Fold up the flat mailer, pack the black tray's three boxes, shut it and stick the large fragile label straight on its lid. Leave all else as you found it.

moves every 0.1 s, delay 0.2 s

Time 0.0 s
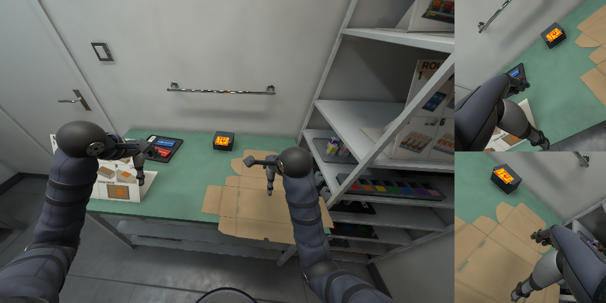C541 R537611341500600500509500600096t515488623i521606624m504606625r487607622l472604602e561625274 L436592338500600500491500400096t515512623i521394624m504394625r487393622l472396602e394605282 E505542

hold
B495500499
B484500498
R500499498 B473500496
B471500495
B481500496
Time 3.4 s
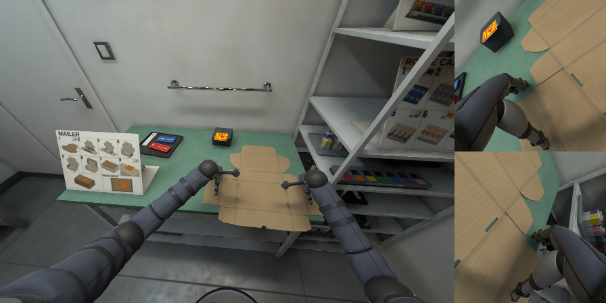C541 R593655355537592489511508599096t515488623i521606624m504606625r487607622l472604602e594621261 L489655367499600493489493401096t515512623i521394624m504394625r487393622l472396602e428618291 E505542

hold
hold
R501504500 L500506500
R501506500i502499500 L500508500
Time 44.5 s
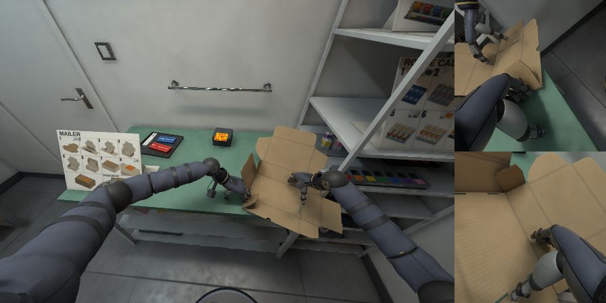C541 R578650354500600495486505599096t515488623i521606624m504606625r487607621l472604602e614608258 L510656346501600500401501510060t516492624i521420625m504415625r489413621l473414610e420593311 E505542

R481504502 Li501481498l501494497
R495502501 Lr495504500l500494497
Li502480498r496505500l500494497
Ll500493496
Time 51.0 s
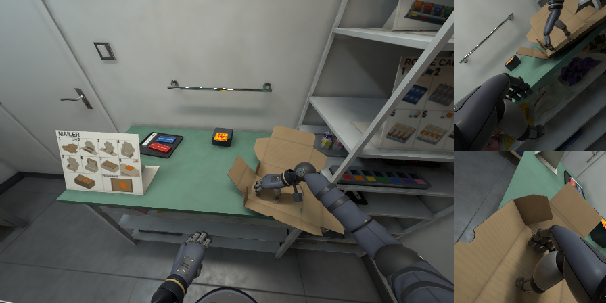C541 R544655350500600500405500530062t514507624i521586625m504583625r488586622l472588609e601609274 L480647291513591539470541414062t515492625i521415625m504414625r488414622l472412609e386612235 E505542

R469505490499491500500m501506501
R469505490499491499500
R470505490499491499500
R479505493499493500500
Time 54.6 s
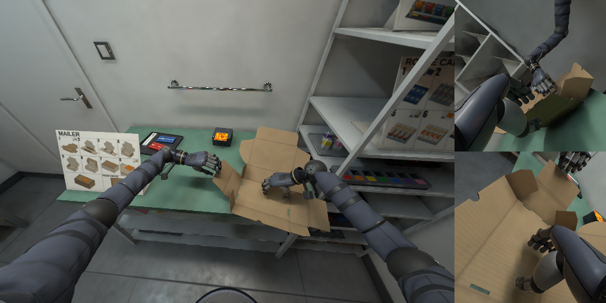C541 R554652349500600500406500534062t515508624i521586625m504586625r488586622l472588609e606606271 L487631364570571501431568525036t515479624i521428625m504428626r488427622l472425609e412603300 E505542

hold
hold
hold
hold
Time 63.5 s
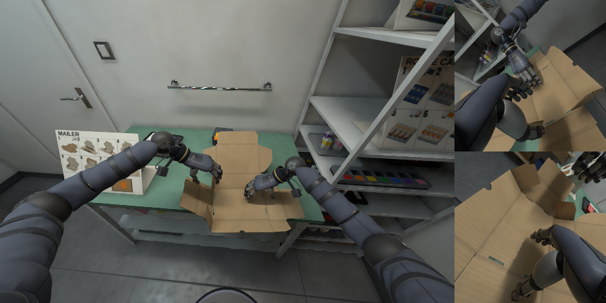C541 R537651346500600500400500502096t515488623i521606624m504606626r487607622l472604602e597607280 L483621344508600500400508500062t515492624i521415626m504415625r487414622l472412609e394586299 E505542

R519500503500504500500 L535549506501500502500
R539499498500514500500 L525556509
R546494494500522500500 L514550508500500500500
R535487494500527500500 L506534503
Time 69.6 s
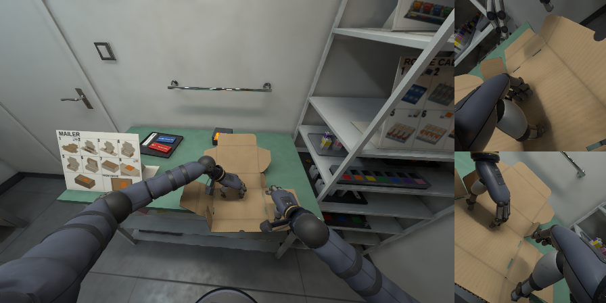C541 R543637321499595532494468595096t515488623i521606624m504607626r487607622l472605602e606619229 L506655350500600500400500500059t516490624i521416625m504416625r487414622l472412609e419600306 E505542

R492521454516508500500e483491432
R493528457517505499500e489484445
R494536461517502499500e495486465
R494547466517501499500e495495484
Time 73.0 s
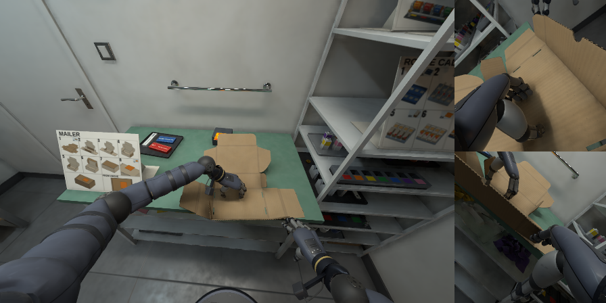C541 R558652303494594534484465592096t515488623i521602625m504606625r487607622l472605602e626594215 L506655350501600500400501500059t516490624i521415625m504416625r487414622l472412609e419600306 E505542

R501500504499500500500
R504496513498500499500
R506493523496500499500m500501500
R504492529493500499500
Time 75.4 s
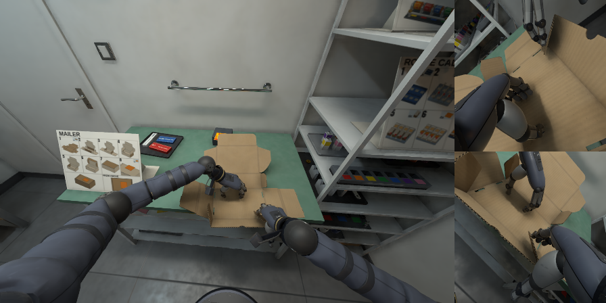C541 R535646312500600500482500598096t515488623i521607624m504607625r487607622l472605602e609615249 L506655350501600500400501500059t516490624i521415625m504416625r487414622l472412609e419600306 E505542

R529485532506494501500t500511501m500488500
R524480537503486501500t500513500m500488500r500489500l501491504
R512477536499478500500t500511500m500489500r500489500l500491503
R504476535497472498500t500506501i500494502m500498500r500499500l500499500
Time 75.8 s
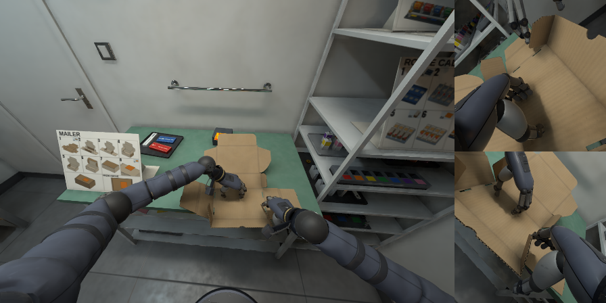C541 R543642321499600505476495597086t515499625i521605624m504595625r488596622l473596606e614610250 L506655350501600501400501500059t516490624i521415625m504416625r487414622l472412609e419600306 E505542

R502478534496469498500t500503500i500497501m500498500r500499500l500496501
R501482532497469499500t500502500i500490501m500497500r500497500l500498501
R500487531498470500500i500491500r500496500
R499492530499470501500i500490500r500496500
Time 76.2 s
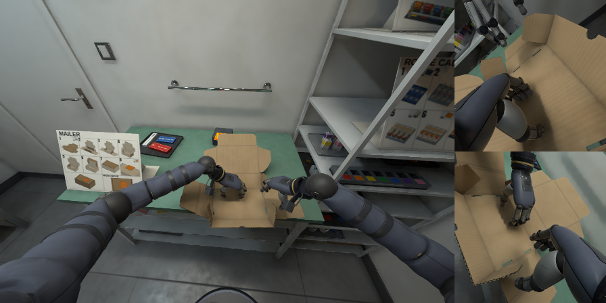C541 R545632335500600501438500579074t515507625i521601626m504590625r488591622l473591608e619598263 L506655350501600500400501500059t516490624i521415625m504416625r487414622l472412609e419600306 E505542

R498495531500470501500i500491499
R499498532500471501500t500507500i500499500m500498500
R500500533499472501500t501519498i500495500m500495499
R502503533497475503500t500499500i500500499m499500500
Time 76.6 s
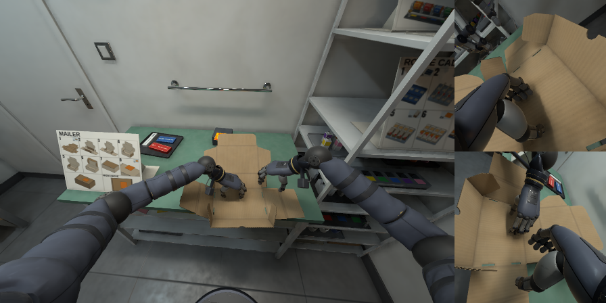C541 R545628350500600499408500539062t515509625i521588626m504585625r488587622l473588609e612593280 L506655350501600501400501500059t516490624i521415625m504416625r487414622l472412609e419600306 E505542

R503506532495478506500i500496500m500502500
R503508531494480507500
R503512527494483506500
R503517522495487504500
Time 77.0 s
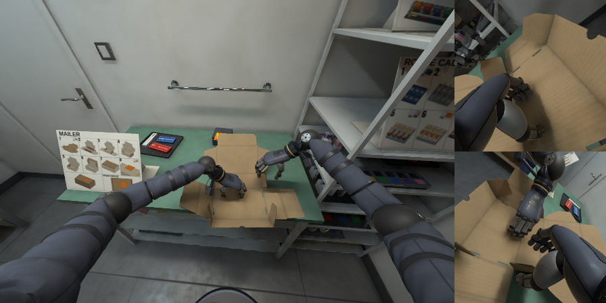C541 R545630361494600493401495509060t515511625i521587625m504585625r488586622l473588609e602591291 L506655350501600501400501500059t516490624i521415625m504416625r487414622l472412609e419600306 E505542

R501527512497492502500
R498536501
R499530497
R500514500
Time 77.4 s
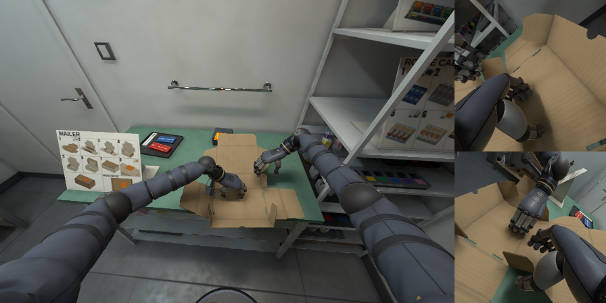C541 R545640367490598485401489493062t515508625i521585626m504586625r488586622l473588609e583587303 L506655350501600500400501500059t516490624i521415625m504416625r487414622l472412609e419600306 E505542

R500503502500500500500
hold
Rm500498500r500499500
Rt500504500i500497500m500495500r500495500l500496500
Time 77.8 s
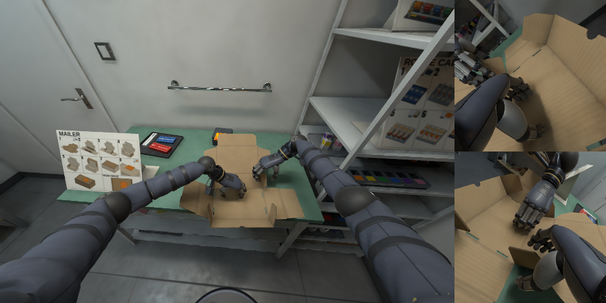C541 R545643366490598485401489493062t515508625i521585626m504586625r488586622l473588609e582589303 L506655350501600500400501500059t516490624i521415625m504416625r487414622l472412609e419600306 E505542

hold
Ri500496500m500495500r500495500
Rt500503500i500496500m500495500r500495500l500497500
Rt500504500i500496500m500495500r500495500l500496500
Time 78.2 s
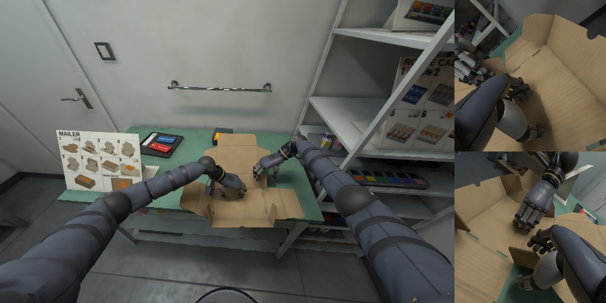C541 R545643367490598485401489493055t515511625i521583626m504581625r488582622l473584610e582589303 L506655350501600500400501500059t516490624i521415625m504416625r487414622l472412609e419600306 E505542

Ri500495500m500495500r500495500
Rt500504500i500495500m500495500r500495500l500497500
Rt500504500i500494500m500495500r500494500l500497500
Rt500504500i500494500m500495500r500494500l500497500
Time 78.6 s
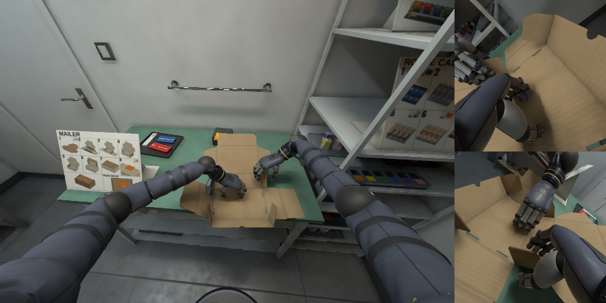C541 R545643367490598485401489493046t515515625i521578626m504575625r488576622l473580610e582589303 L506655350501600500400501500059t516490624i521415625m504416625r487414622l472412609e419600306 E505542

Rt500505500i500493500m500495500r500494500l500497500
Rt500505500i500493500m500495500r500494500l500497500
Rt500505500i500493500m500495500r500494500l500496500
Rt500505500i500493500m500495500r500494500
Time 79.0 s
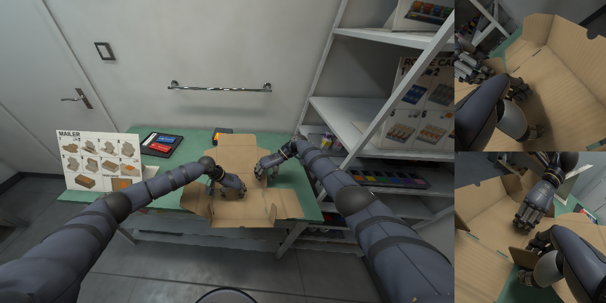C541 R545643367490598485401489493033t515521625i521569626m504568625r488568622l473576610e582589303 L506655350501600500400501500059t516490624i521415625m504416625r487414622l472412609e419600306 E505542

Rt500506500i500493500m500495500r500494500l500496500
Rt499506500i500493500m500495500r500494500l500496500
Rt499506499i500493499m500495500r500494500l500496500
Rt500506499i500493499m500495500r500494500l500495500
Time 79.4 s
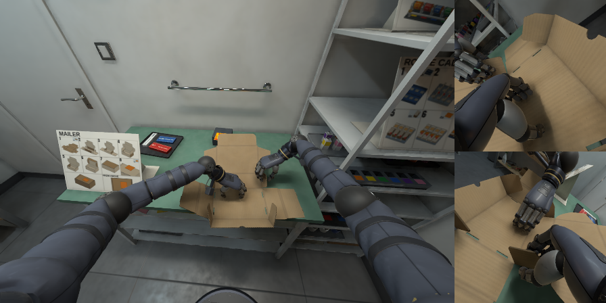C541 R545643367490598485401489493021t516526625i521561626m504563625r488562622l472572610e582589303 L506655350501600500400501500059t516490624i521415625m504416625r487414622l472412609e419600306 E505542

Rt500505500i500494500m500495500r500494500l500495500
Rt500504500i500495500m500495500r500494499l500494500
Rt500504500i500496500m500495500l500494500
Rt500505500m500495500l500494500
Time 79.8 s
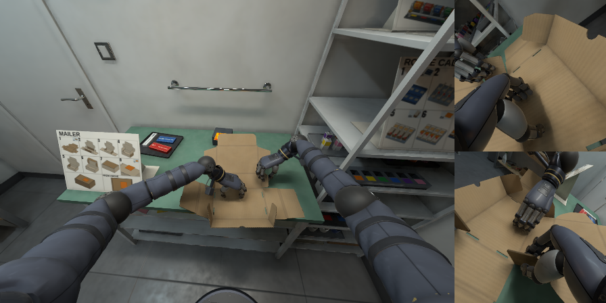C541 R545643367490598485401489493006t515533624i521553626m504556625r488554622l472566610e582589303 L506655350501600500400501500059t516490624i521415625m504416625r487414622l472412609e419600306 E505542

Rt500503500m500496500r500499500l500494500
R500502498504501498500t501508497i500495498m500499499l500488500
R499502494511503496500t502519492i499490495m500497497r501497499
R498502489514504495500t504529486i498485492m500494495r501495498
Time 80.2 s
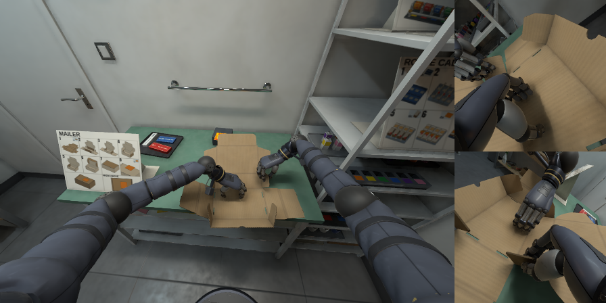C541 R545643366491599488401490493001t515536625i521551625m504552626r487553622l472557610e585590301 L506655350501600500400501500059t516490624i521415625m504416625r487414622l472412609e419600306 E505542

R497502487515504496500i498485493r501494497l501497499e535513471
R496503487515505496500i497484493m501493497
R496504487514506496500i495485493
R497506487513507496500r500496498
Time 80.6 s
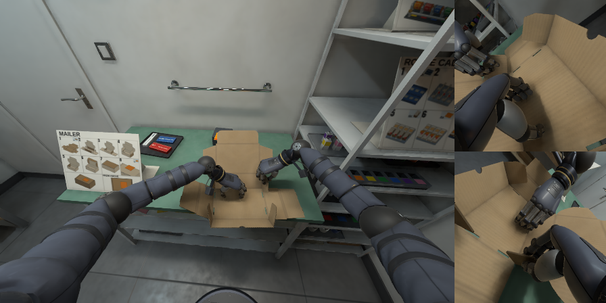C541 R543643362498599511400498498000t515538623i523550625m504552624r488552621l472549609e599596289 L506655350501600500400501500059t516490624i521415625m504416625r487414622l472412609e419600306 E505542

R497508487513508497500i498483492
R497510487513509497500
R497512487512511497500
R498510490509508499500
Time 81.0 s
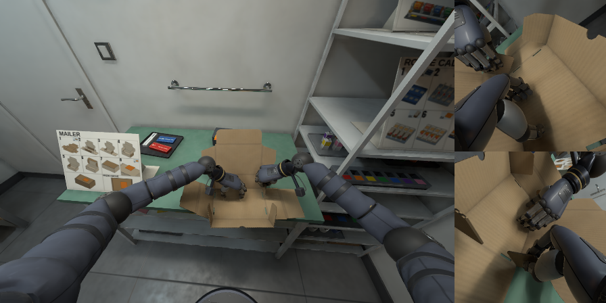C541 R542645357506595532400503509000t514538623i519550625m505552624r487552621l472549609e608599279 L506655350501600500400501500059t515490624i521415625m504416625r487414622l472412609e419600306 E505542

R500508495504504500500
hold
hold
L498495496t500502501r500499500
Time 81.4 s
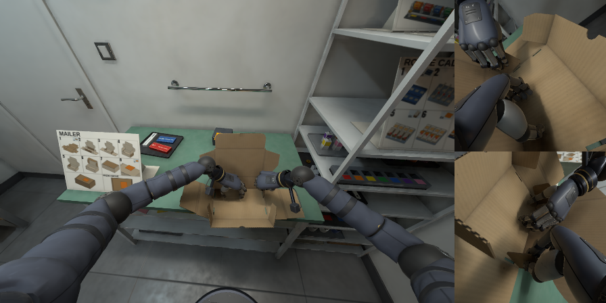C541 R541646355509591540401503516000t514538623i519550625m505551624r487552621l472549609e610601273 L506655350501600500400501500059t515490624i521415625m504416625r487414622l472412609e419600306 E505542

L498476493t500507501i500495501m500493501r500494501l500495498
L494455491500499499500t500516501i500485501m500485501r500485501l500490496
L488448487500497499500t500517500i500484500m500481500r500481500l500488495e473479501
L484457482500487498500t500515498i500489499m500485499l499488494
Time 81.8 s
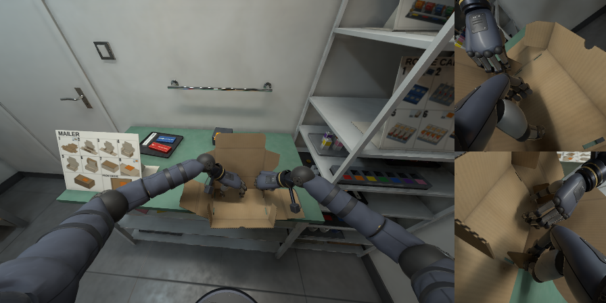C541 R541646354509591540401502516000t514538623i519550625m505551624r487552621l472549609e610601272 L505648348500600500400500500068t515494625i521412626m504412626r487411622l472410609e417598306 E505542

Rt506526488r501497499l500499500 L481470477500476496500i500493498l500493496
L476483473501472494500r500498499l500496498
L470492469501473493500l501500500
L461498464502475493500r500499500l500501501
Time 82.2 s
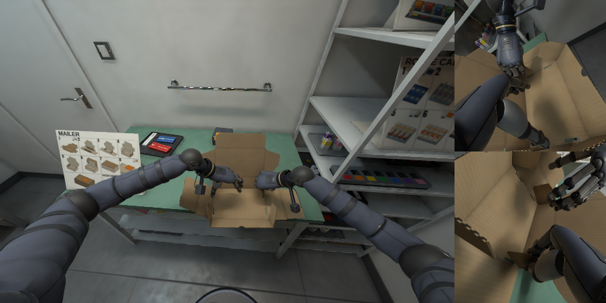C541 R541646354509591540401502516000t514538623i519550625m505551624r487552621l472549609e610601273 L498631339504600502403505476096t515512623i521396625m504394625r487394622l472397602e403592302 E505542

L454500461503477494500l500499500
L452502460503478494500
L454506462504479494500
Rt506526488i500482491m499495498 L462516470505481495500
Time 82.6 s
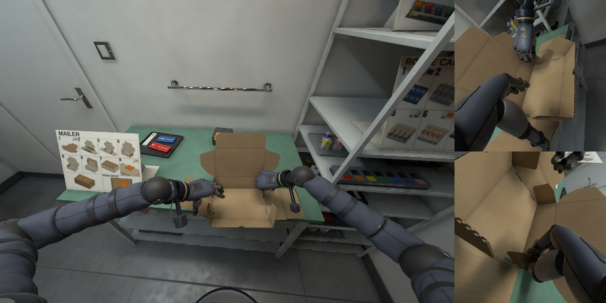C541 R541646354509591540401502516000t514538623i519550625m505551624r488552621l472548609e611601273 L480630324513599510420516443096t515513623i521394624m504394625r487393622l472396603e382590282 E505542

L471527478506483495500
L475533482506483495500
L480527478507484495500
L485518473509485495500
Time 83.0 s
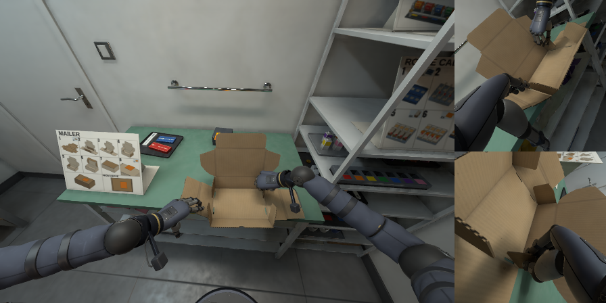C541 R541646354509591540401502516000t514538623i521550625m504551624r488552621l472548609e610601273 L464639311517596523443529423096t515513623i521394624m504394625r487393622l472397603e367582254 E505542

L488514471510486495500
L491517477513486494500
L494523487517485494500
L497529494520484494500
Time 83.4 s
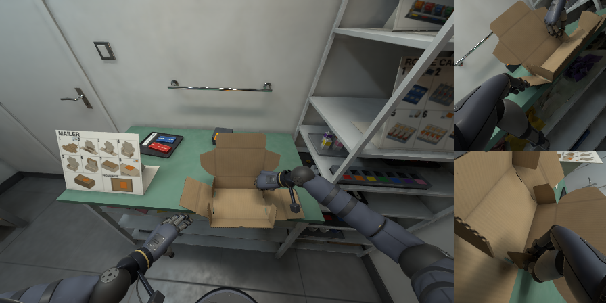C541 R541646354509591540401502516000t515538623i521550625m503551624r488552621l472548609e611601273 L458645301519590538461543418096t515513623i521394624m504394625r487393622l472397603e367583242 E505542

L498532502520485494500e537545457
L500530510518488495500e537541473
L502520522514491497500
L503510533510492498500
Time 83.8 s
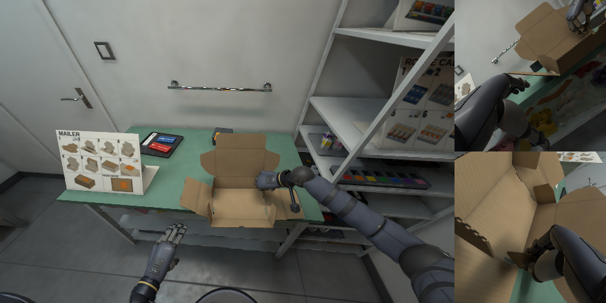C541 R541646354509591540401502517000t515538623i521550625m503551624r488552621l472548609e610601273 L456658302514572568486570430096t515513623i521394624m504394625r487393622l472397603e382604220 E505542

Rt506525489m501496499 L503504542507494499500
L503502541505496500500
L502501524503498500500
L501500507
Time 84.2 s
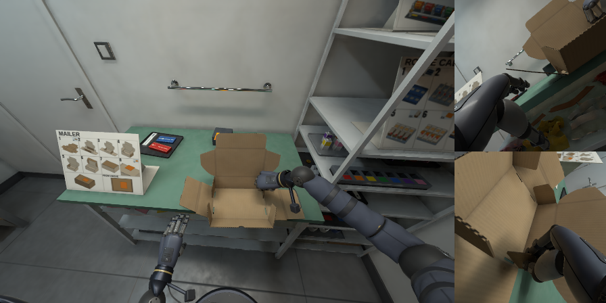C541 R541646354509591540401502517000t515538623i521550625m504551625r488552621l472548609e610601273 L458661318509562578493578438096t515513623i521394624m504394625r487393622l472397603e392615224 E505542

hold
hold
hold
L506490503499499500500
L511480505498498500500
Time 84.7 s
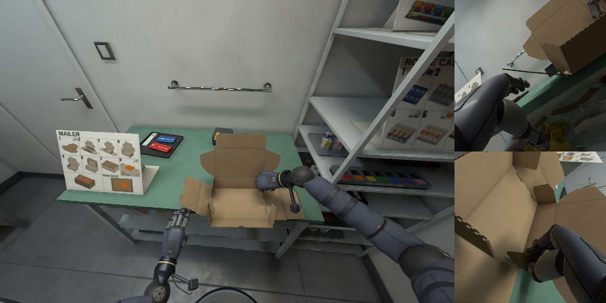C541 R541646354509591540401502517000t515538623i521550625m504551625r488552621l472548609e611601273 L458661320508561578494579439096t515513623i521394624m504394625r487393622l472397603e393616225 E505542

Rm500496498r500498499l501499500 L514476506497497501500
L515476505495496501500
L518475504493493500500
L519476503491490500500
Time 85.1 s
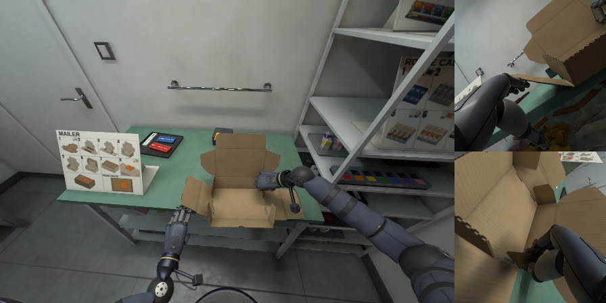C541 R541646354509591540401502517000t515538623i521550625m504551625r488552621l472548609e611601273 L461654321506564577495577437096t515513623i521394624m504394625r487393622l472397603e395617224 E505542

L519480502491491500500
L518485502493495498500
L515490502496498494500
L512495501498500491500i501500500
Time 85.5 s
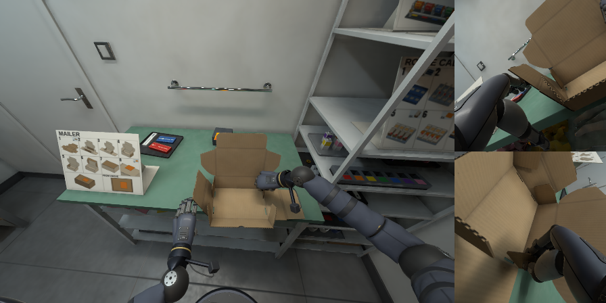C541 R541646354509591540401502517000t515538623i521550625m504551625r487551621l472547609e610601273 L470644322497574568504568427096t515513623i521394624m504394625r487393622l472397603e409626221 E505542

L511498500499502489500e499501503
Rr500499500 L511498500499503487500
L510498501499504485500
L509499501500505484500
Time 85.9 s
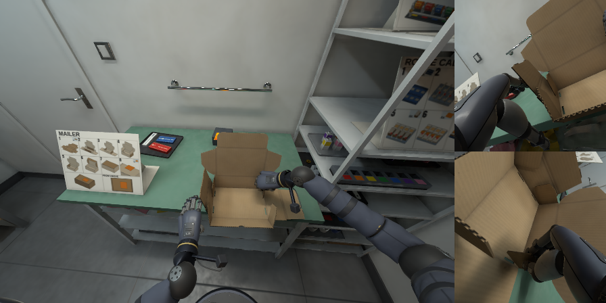C541 R541646354509591540401502517000t515538623i521550625m504551624r487551620l472547609e610601273 L475642322506575565512564425096t515513623i521395624m504394625r487393622l472397603e411627222 E505542

L508499500501506482500
L507500500501506480500i500499500
L507501500502507478500
R501505500 L506501501503507479500e494495495
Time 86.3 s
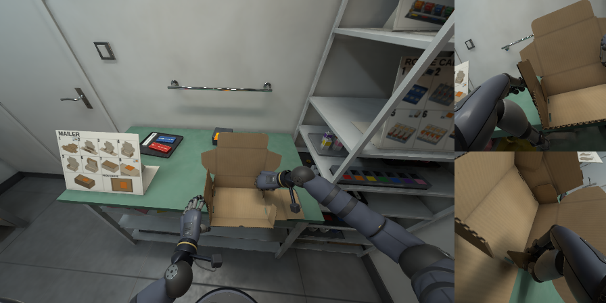C541 R541646354509591540401502517000t515538623i521550625m504551624r487551621l473547609e610601273 L480641322529571564522560423096t515513623i521395624m504394625r487393622l472397603e409625221 E505542

R500510497502502500500 L504501500502504487500e496497497
R500515494506503500500
R501519493507504500500i498481491l501499499 L501500500500500499500
R501521495505504501500
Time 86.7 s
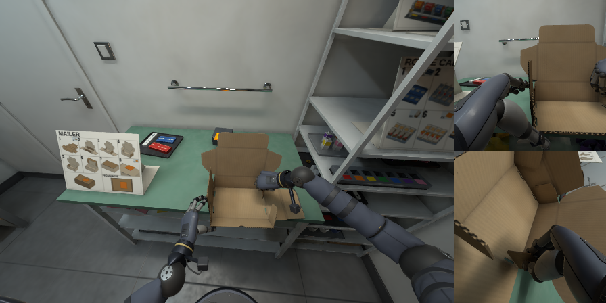C541 R540647353509590543402501518000t515538623i521550625m504551624r487551621l473547609e611603270 L483640322552558563532555423096t515513623i521395624m504394625r487393622l472397603e406623219 E505542

R501518498m500498499r501498499
Rt503527487i499484492m501495497l501500500
Li501498499
hold
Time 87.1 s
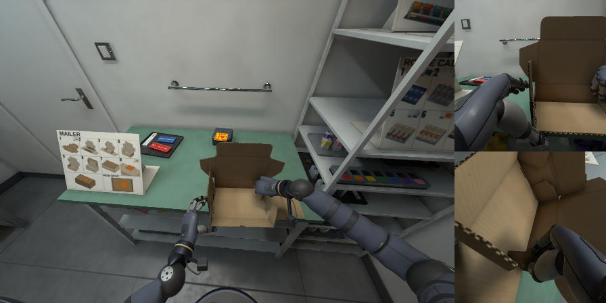C541 R540649352510586550402498522000t515538623i520550625m504551624r487551621l472548609e612605267 L483640322553557563532555423096t515513623i521395624m504394625r487393622l472397603e406623220 E505542

hold
hold
L502498507500497501500i501504500m500505500r500505500l500504502
L504495511499494503500i501511500m500512500r500512500l500509505
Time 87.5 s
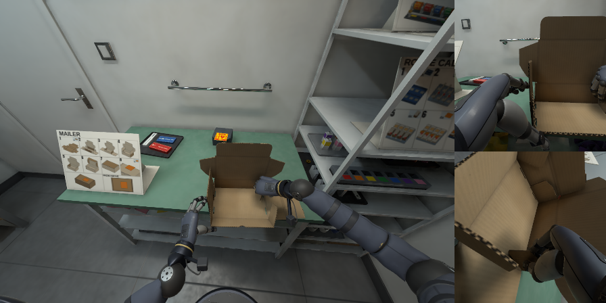C541 R540649352510586550402498522000t514539623i520551625m505551624r488550620l472549609e612605267 L483640322552557563532555423096t515513623i520396625m504394625r487393622l472397603e406623219 E505542

L505494513498493503500i501510500m500512500l500506503
L505494513498493503500m500505500r500509500l500504502
L505495513498493503500m500504500
L504495512498494503500t500488503i501502501r500505500l500504502
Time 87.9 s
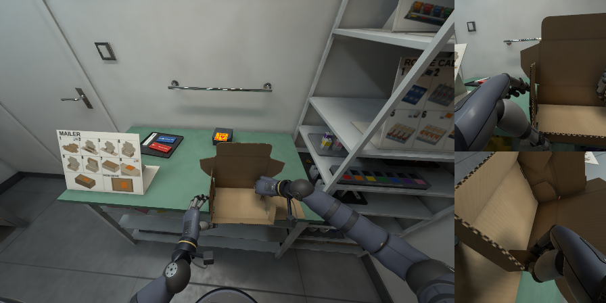C541 R540649352510586550402498522000t514539623i520551625m505551624r488550620l472549609e612605267 L483639325546559566536555425093t515513623i520406626m504404625r487403622l473405607e411626221 E505542

L503497509499496502500t501475505i500509501m500506500
R503514500 Lt501464504i500514501m500508500
Lm500506500
Lt501483501i501514499m500506500r500505500l500504501
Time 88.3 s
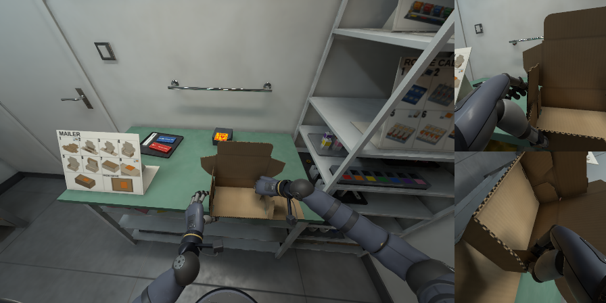C541 R540649352510586550403498522000t514539623i520552625m505551624r488550620l473549609e612605267 L484636329538562568541555427077t514502626i520410626m504409625r487409622l473408608e418630223 E505542

Lt500501500r500506500l500505501
Lt500508499i501507499m500501500r500506500l500505501
L502501502499502501500t500510498i501500500r500505500l500504500
L504501505500507502500t499508498i501498500
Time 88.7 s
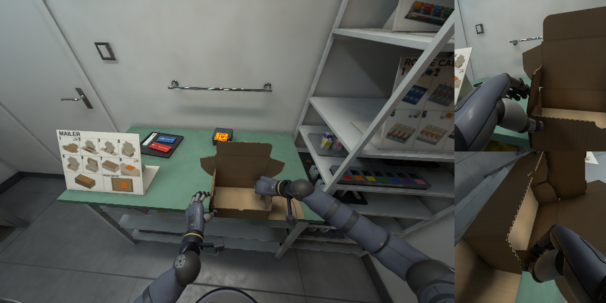C541 R540649352510586550402498522000t514539623i520552625m505551624r488550620l473549609e612605267 L484636330538562569541555427056t515488627i520418626m504416625r487414622l473413609e418630223 E505542

L506501509500513503500t500504499i501500500m500501500r500503500l500503500
L506501511500516503500t500500499r500502500
L506501511500517504500i502502500
L507501510498516505500t501499500i502501500
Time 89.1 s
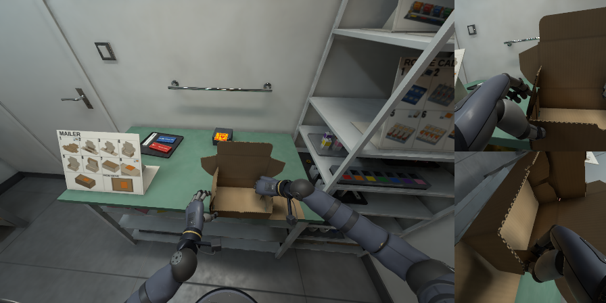C541 R540649353510586550403498522000t514539623i520552625m505551624r488550620l473548609e612605267 L485636331543563565533556424066t514497625i519416625m504416625r487418622l473416609e413629227 E505542

L508501509497515506500t502499500m500499500e470485539
L509501508495514507500t502500500i501500500
L508502506494513508500
L505502504496508506500t502499500m500499500
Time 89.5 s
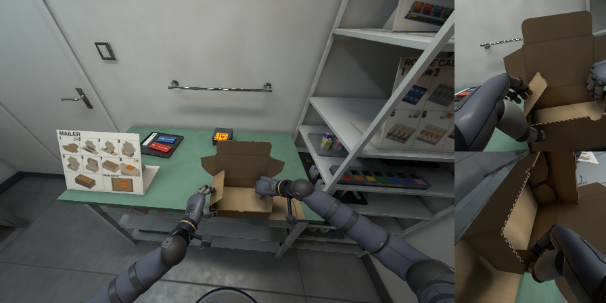C541 R540649353510586550403498522000t514540623i520552626m505551624r488550620l473549609e612605267 L488636334552568551509556417070t513501624i520415625m504416625r487419622l473417610e398622245 E505542

hold
Lt501499500
L502502502499501500500
hold
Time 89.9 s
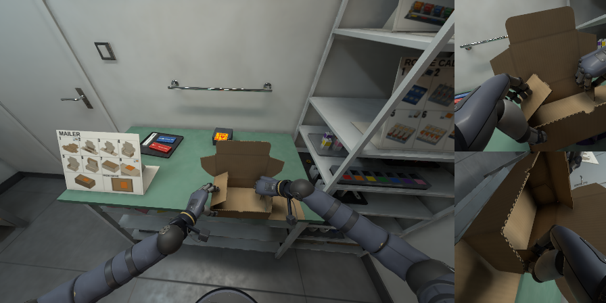C541 R540649352510586550403498522000t514540622i520552626m505551624r488550620l473549609e612605267 L489636334552573544498553415073t514502624i520414625m504415625r487419622l473417610e394619251 E505542

hold
L502503507497505505500
L502503511494510510500t501499501
L504504511492511514500i501500500
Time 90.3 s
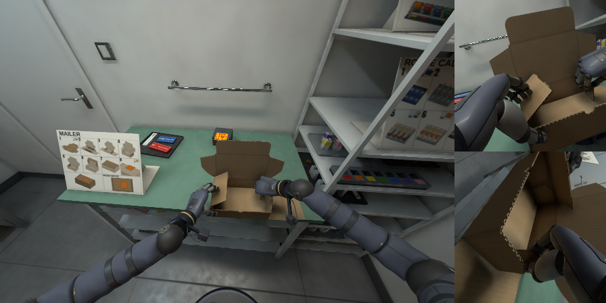C541 R540649353510586550403498522000t514540622i520552626m505551624r488550620l473549609e612605267 L489636334552574542496552415073t514503624i520414625m504415625r487419622l473417610e393617254 E505542

L507505507491509516500
L508505504492508517500
L507506503493507517500
L508507504492505518500
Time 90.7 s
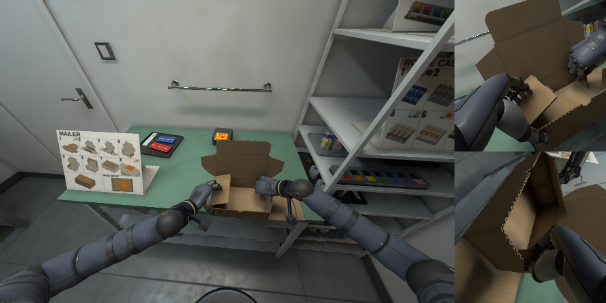C541 R540649353510586550403498522000t514540622i520552626m505551624r488550620l473549609e612605267 L490637337541587528475540412075t517505624i521414625m503415624r487419622l473417610e391609271 E505542

L509508504492504518500
L512511504491503518500e525497534
L514514504490503517500
L511516502488504514500
